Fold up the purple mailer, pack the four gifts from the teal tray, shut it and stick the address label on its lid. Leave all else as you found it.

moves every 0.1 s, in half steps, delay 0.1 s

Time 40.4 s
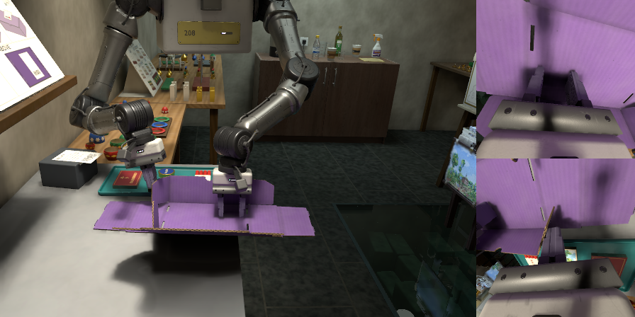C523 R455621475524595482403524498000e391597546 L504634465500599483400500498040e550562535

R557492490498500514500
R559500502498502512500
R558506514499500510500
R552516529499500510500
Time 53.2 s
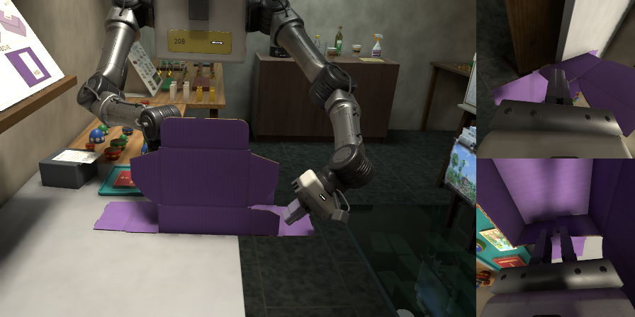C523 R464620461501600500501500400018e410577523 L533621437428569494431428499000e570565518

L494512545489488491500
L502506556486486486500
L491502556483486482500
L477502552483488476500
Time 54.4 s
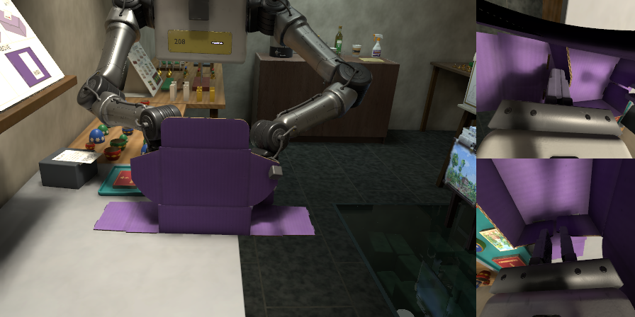C523 R464620461501600500501500400017e409577522 L512626456477590463403475499000e583563525

L461494465499500478500
L477470483500500488500e470478472
L495440511501500496500
L512432529502500500500
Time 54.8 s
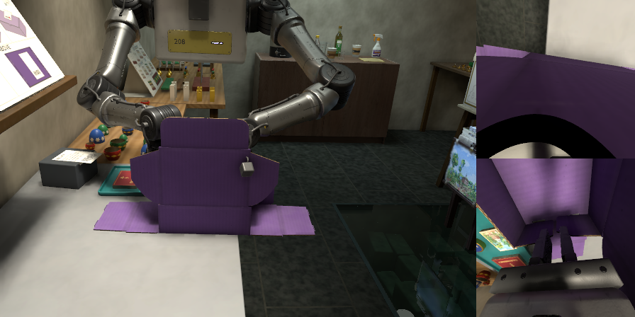C523 R463620461500600500501500400018e410577522 L503623451491592462400491499000e571561517

L519442538506502501500
L525458549511502505500
L536476560517502508500
L548494570522504511500
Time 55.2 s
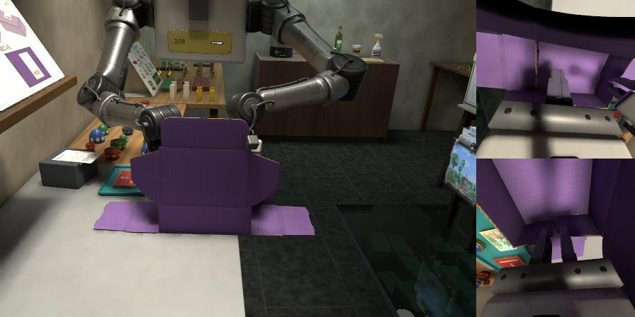C523 R464620461501600500501500400018e410577523 L507610459490594466401490500000e580555519

L553504578524504513500e567484545
L556508581526504511500
L556508581526506511500
L558508581526506513500
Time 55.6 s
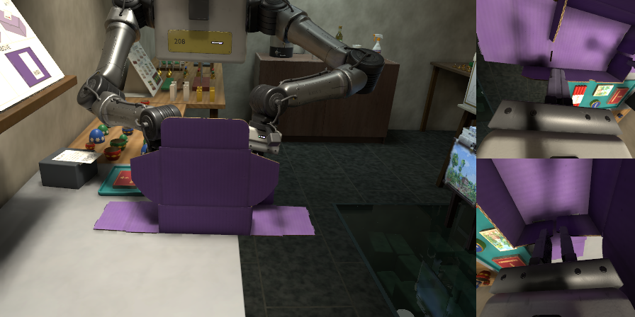C523 R464620461501600500501500400018e409577522 L518609475482597482402482500000e593552528

L555508577526504513500
L535504550517502508500
L511502519
hold
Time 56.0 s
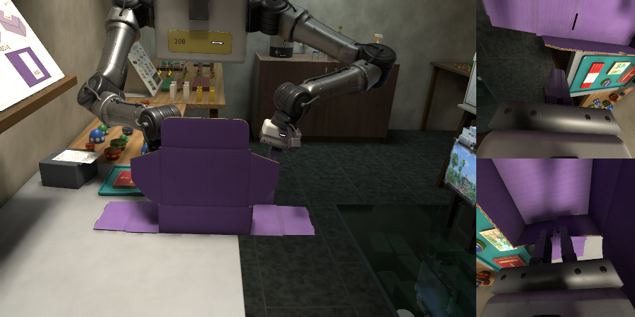C523 R464620461501600500501500400018e409577522 L529610489474597499403474499000e604550539

L500502500502500500500
hold
hold
hold
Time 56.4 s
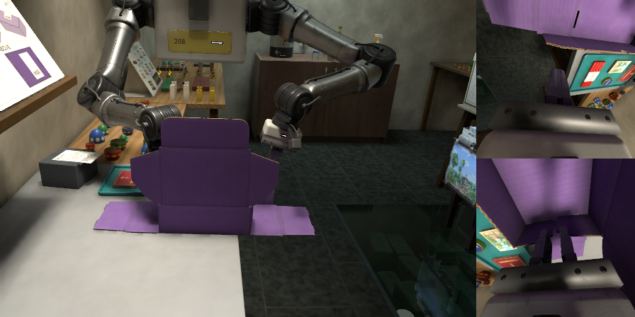C523 R464620461501600500501500400018e410577523 L529610489474597500403474499000e604550539

hold
L498502502
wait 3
L496526499
L493552495500498500500
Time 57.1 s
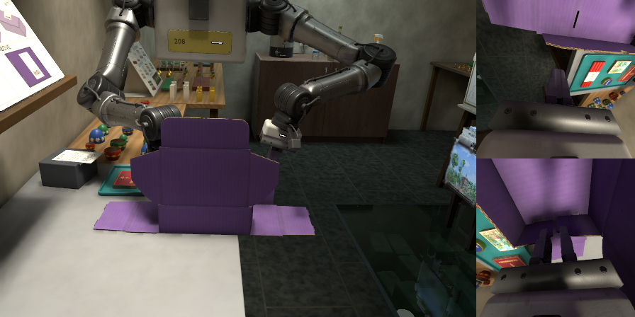C523 R464620461501600500501500400018e410577523 L529611490474597500403474499000e604550539

L493564493
L498558486
L502542473
L504520459
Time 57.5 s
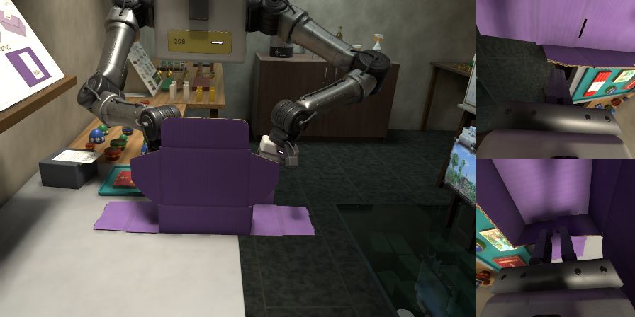C523 R464620461501600500501500400018e410577522 L527623487474597500403474499000e600556537

L501508449
L495504446e472500470
L483502450500500498500e465500464
L472500455499500496500
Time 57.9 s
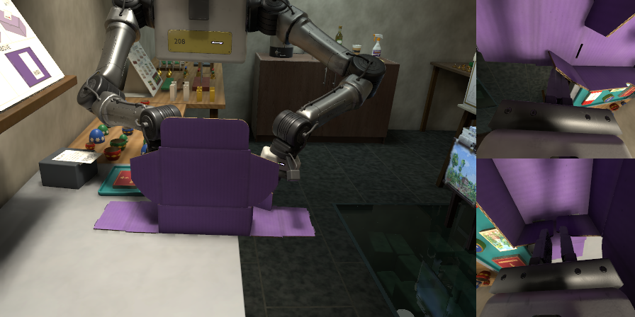C523 R464620461501600500501500400017e410577522 L527625477474597500403474498000e595557533

L461500465499500494500
L454500472499500490500
L449502481500500488500
L446500489500500488500
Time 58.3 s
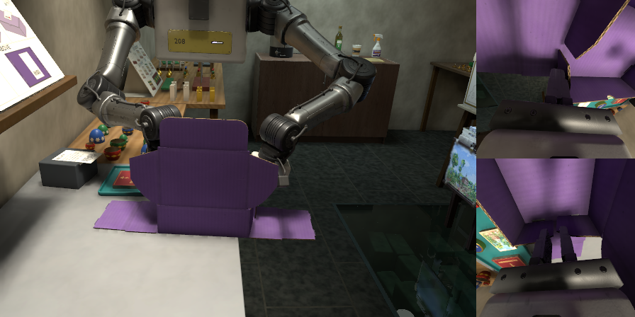C523 R464620461501600500501500400018e410577523 L520625468479598500402479499000e585559525

L444500504498500488500
L446502518500500488500
L452502533501500490500
L461494538499500492500e484498490
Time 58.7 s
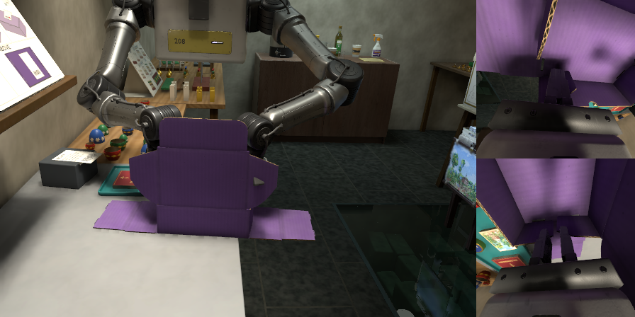C523 R464620461501600500501500400018e410577523 L508625468488599500401488499000e575560519

L481464525e501480490
R497518506 L499432506502500500500e515466492
L521426493503500506500e530464500
L537440489502500512500
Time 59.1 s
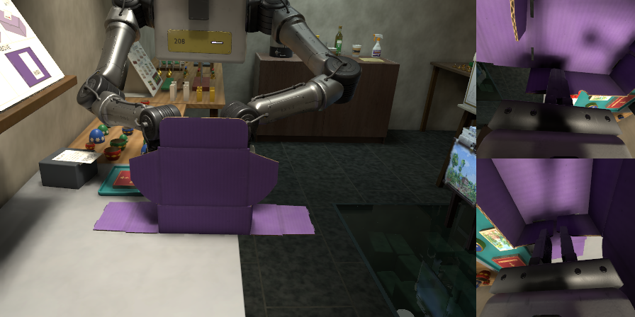C523 R463620461501600500501500400018e410577522 L503618472491600499400491499000e575556517

L557468486501500520500
L576488483500500528500
L590502482500500532500
L594506481499500535500
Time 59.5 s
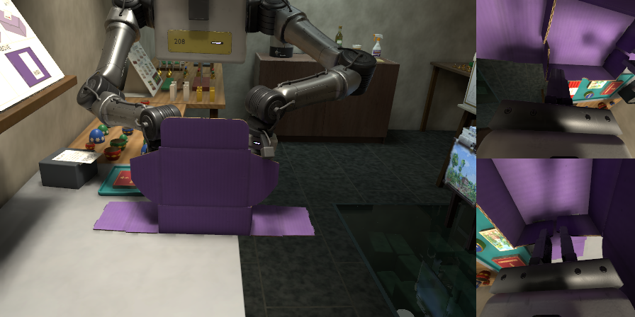C523 R464620461501600500501500400018e409577522 L515609469477597500403477499000e587552522

L592510481499500535500
L593514483500498532500
L587524486500500530500
L582538491500500528500
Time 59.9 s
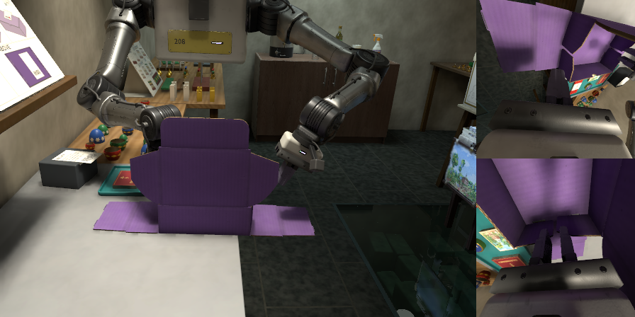C523 R464620461501600500501500400018e409577522 L535611464453588500412453498000e598554534

L574554498500500526500e505524524
L569566503499500524500
L565574503499500522500
L561572504498500518500
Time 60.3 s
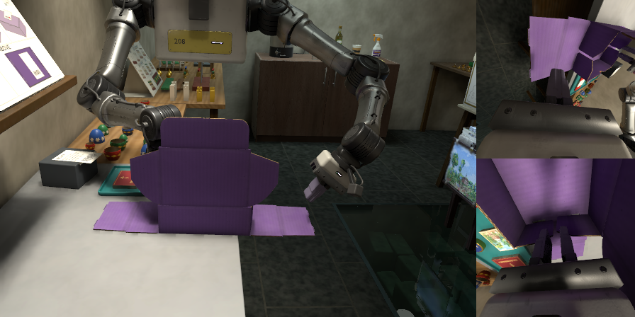C523 R464620461501600500501500400018e409577522 L552621463436577499423436499000e599560539

L537544503499500510500
L510516503499500504500
hold
hold
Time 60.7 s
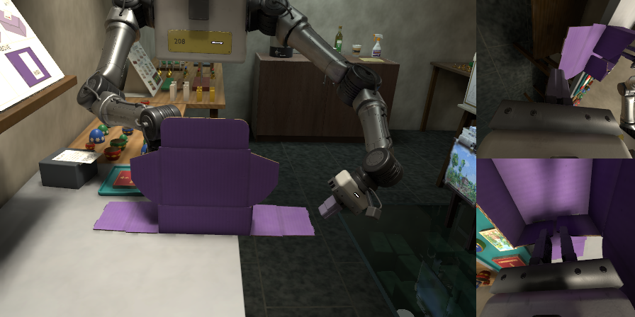C523 R464620461501600500501500400018e410577522 L561631463429570499430429499000e595566539

L494526501
L486550500
L472554502
L466544501
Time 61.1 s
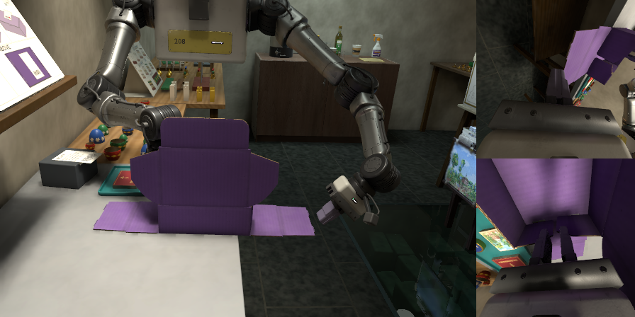C523 R464620461501600500501500400018e409577522 L559636463429570499430429499000e592569537

L464538501
L462530501
L474500504
L488466504e527478504
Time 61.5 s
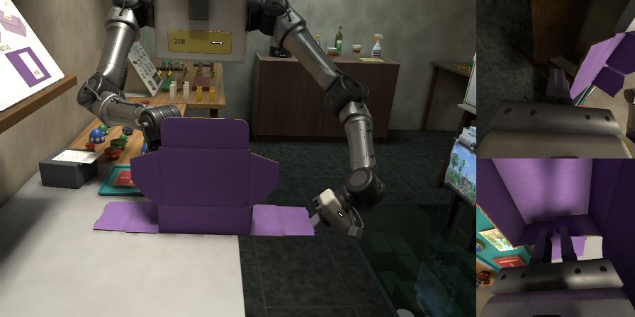C523 R464620461501600500501500400018e410577522 L551644462429570499430429499000e585573535

L496448503e535470505
L494446501
L488448502
L486450502
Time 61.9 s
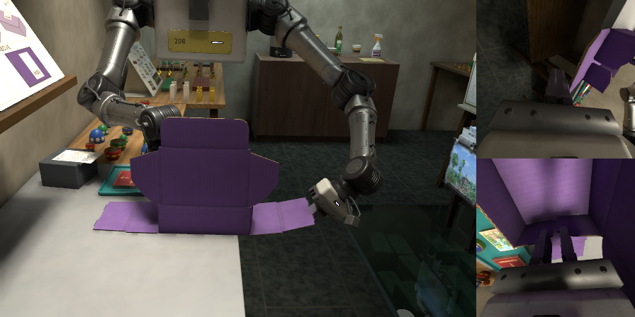C523 R464620461501600500501500400018e409577523 L549635462429571498429429499000e591568537

L484450502
L482452502
L478452501
L476458501
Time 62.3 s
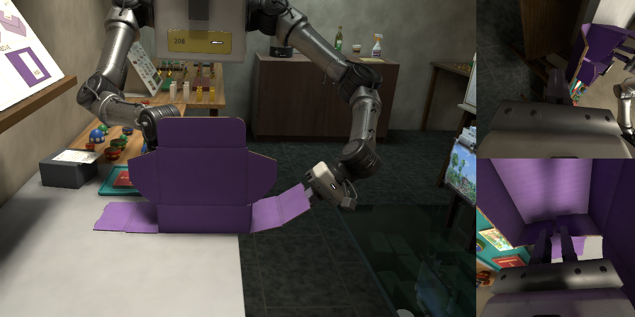C523 R463620461500600499501499400019e409577523 L546624462429571498429429499000e596564538

L484474502
hold
hold
hold
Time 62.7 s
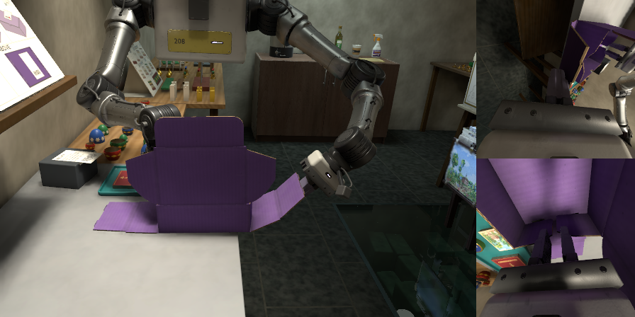C523 R463620460500600499500499400020e409577523 L542618462429571499429429499000e597562538

R499516508502500502506 L496496503503502504540
R499514508 L492492503501502508540
R499512508 L488490502501500508540
R501510508 L486492502501500508540
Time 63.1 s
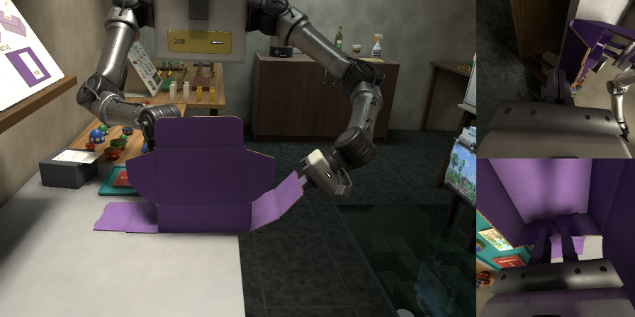C523 R463620460500600499500499400020e409577523 L541617462427568499432427499005e597562538

R499512506502500500500 L482494502499500510540
L482498502499500510540
L480500503501500510534
L476502503501500508500
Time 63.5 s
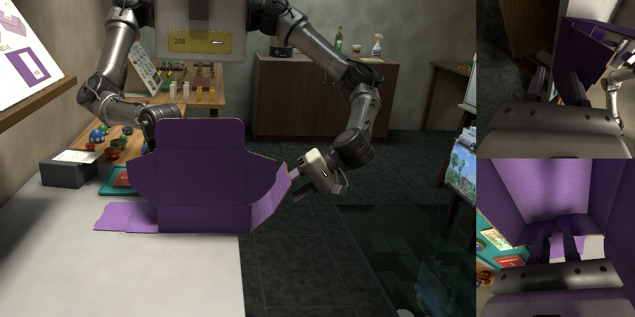C523 R463619461500600499500499400024e409577522 L538615462422563499437422499041e596564538

L462504503501500506500
L448506501501500504500e484508488
L442508502501500504500e482508486
L442506502e480510487
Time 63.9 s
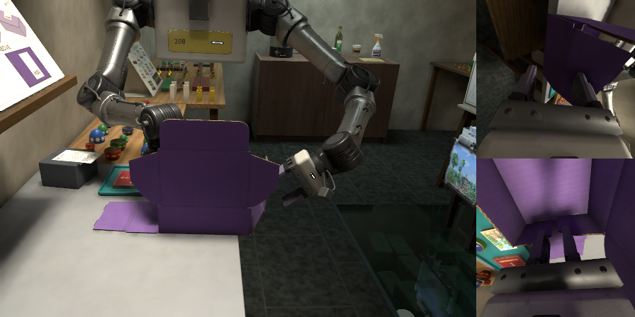C523 R464619461500600500501500400024e409577522 L529616462420559500441420499062e593566537

L442504502500500502500e480508487
L442500502
L448500501499500496497
L456500502498502488500
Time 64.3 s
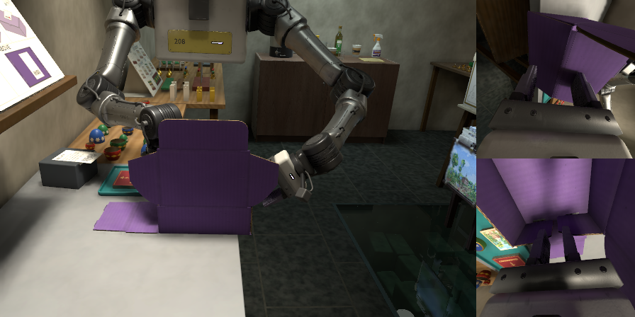C523 R463619461500600500501500400024e409577522 L517616462419558499442419498061e589568534

R499514506 L470504502501502476500
L480510503501500465496
L486512502501500460500
L490514503501500460500
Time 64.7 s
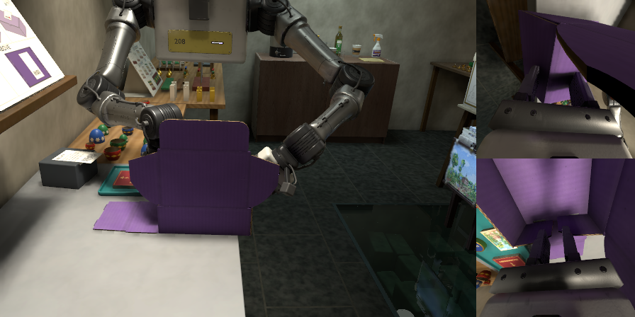C523 R464619461500600500501500400024e409577522 L512617462432573499427432499054e587564529

L494518503501500460500
L496520503500500458496
L498522502500502458500
L499524504502502459494
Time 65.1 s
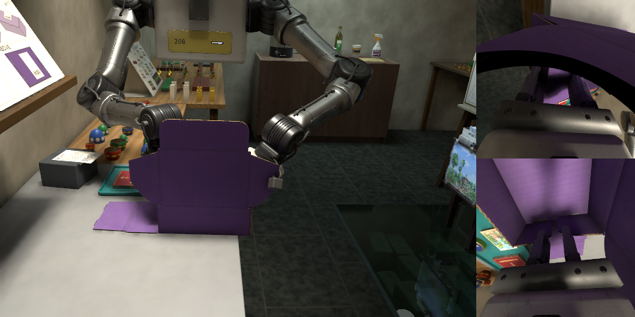C523 R464619461500600500501500400024e409577522 L511620462457590499410457499051e583559523

L501528504502500459500e461482467
L499530504501500460500
L501536504501500460500
L505538503501500462489
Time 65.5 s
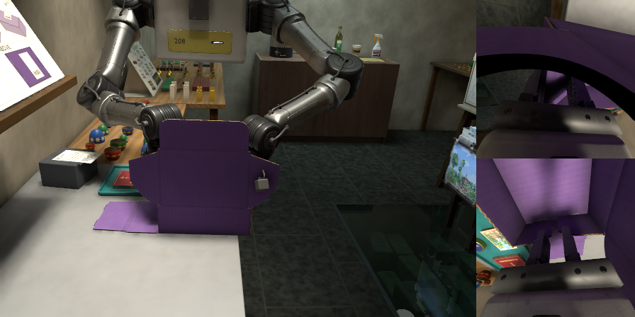C523 R464619461500600500501500400024e409577522 L511625462485599500401485499045e575555516

L507532505501500476500
L507522505501500492490
L511514505502500500490
L509506505500500502471
